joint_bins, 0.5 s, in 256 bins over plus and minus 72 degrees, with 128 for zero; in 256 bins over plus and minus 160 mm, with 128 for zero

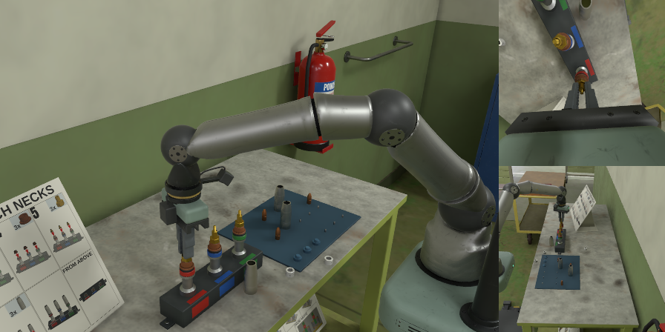R joints -72 45 -40 70 28 74 142, 439 479 971, 0 0 -100, -95 32 0, 11. Torso joints 462. Base. Camera -137 1035 1525, 55 -72 -42, -79 -61 2

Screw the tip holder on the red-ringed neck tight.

128 128 128 128 128 128 128 81 128 128 128 128
